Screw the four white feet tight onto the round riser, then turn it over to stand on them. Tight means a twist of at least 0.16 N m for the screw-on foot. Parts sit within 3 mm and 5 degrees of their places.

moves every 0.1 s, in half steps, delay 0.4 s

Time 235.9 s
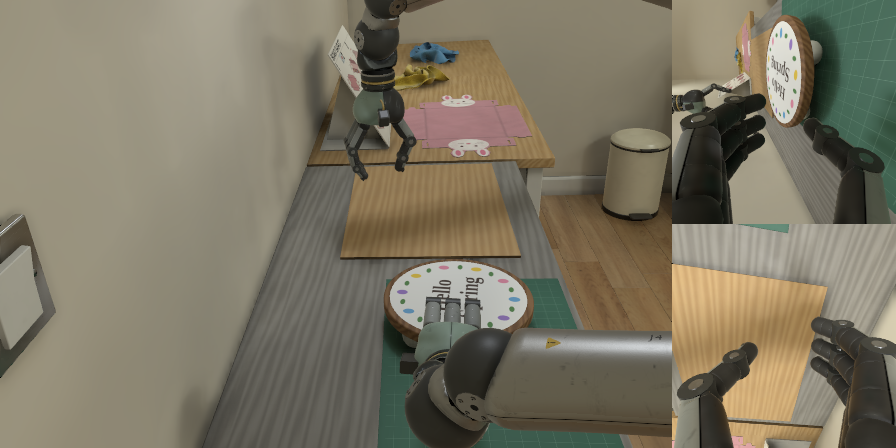C527 R514613524500600500401500489054t500464645i523535646m500536647r477535646e586523536 L526626409517538591492593463038t500529645i523474647m500474646r477473647e583568317

hold
hold
hold
L502500501
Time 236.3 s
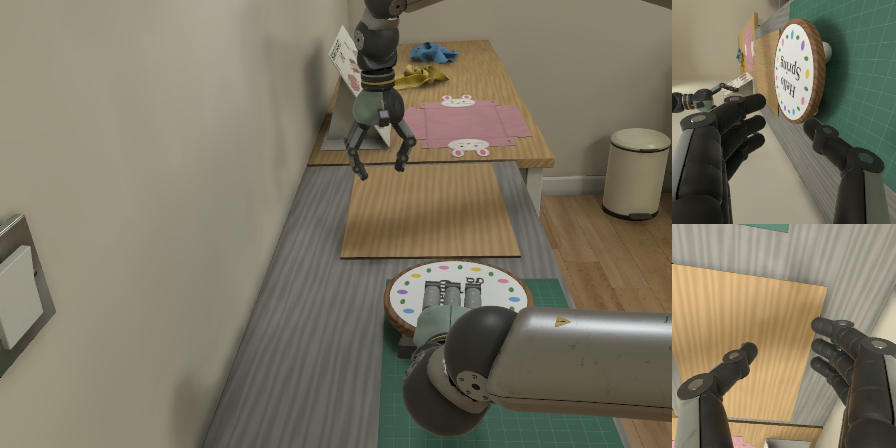C527 R513614524500600500401500489054t500464645i523535646m500536647r477535646e586523536 L526621408518538591493593463038t500529645i523474647m500474646r477473647e584565315

hold
hold
hold
hold
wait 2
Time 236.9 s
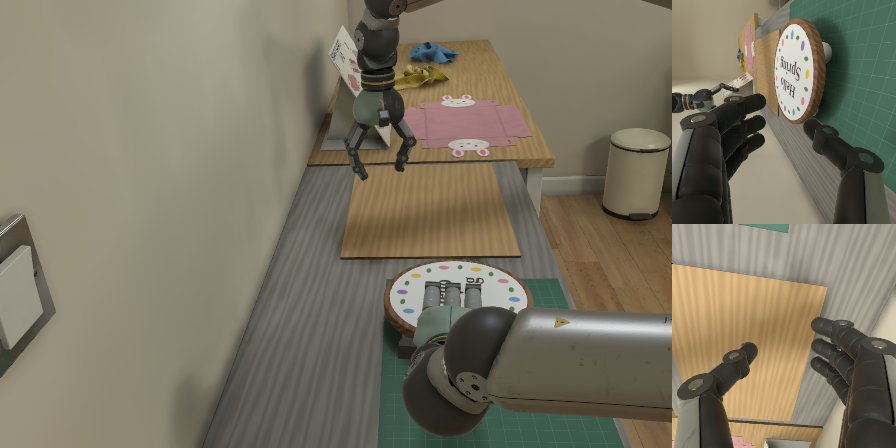C527 R514613524500600500401500489054t500464645i523535646m500536647r477535646e586523536 L526621408518538591493593463038t500529645i523474647m500474646r477473647e584565315

hold
L502498501
hold
hold
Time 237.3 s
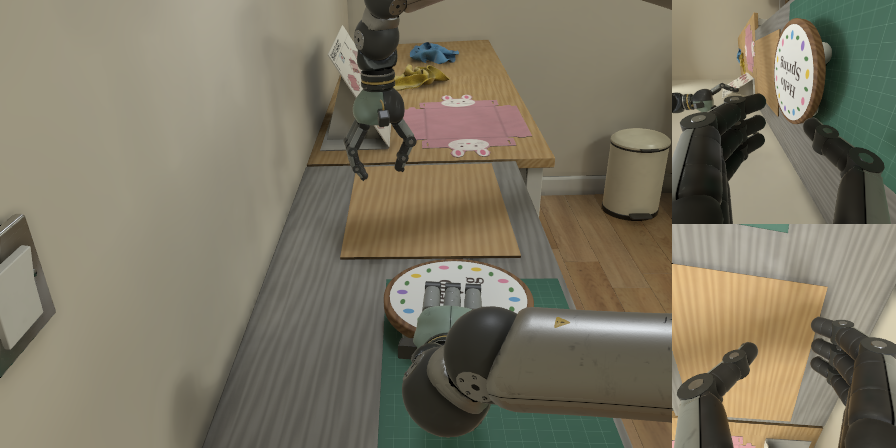C527 R514613524500600500401500489054t500464645i523535646m500536647r477535646e586523536 L526621408518538591493593463038t500529645i523474647m500474646r477473647e584565315

hold
hold
hold
hold
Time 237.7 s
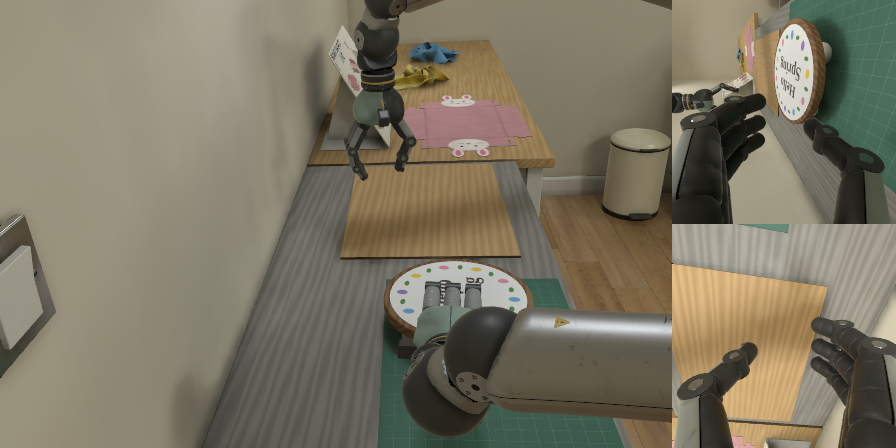C527 R514613524500600500401500489054t500464645i523535646m500536647r477535646e586523536 L526621408518538591493593463038t500529645i523474647m500474646r477473647e584565315

done
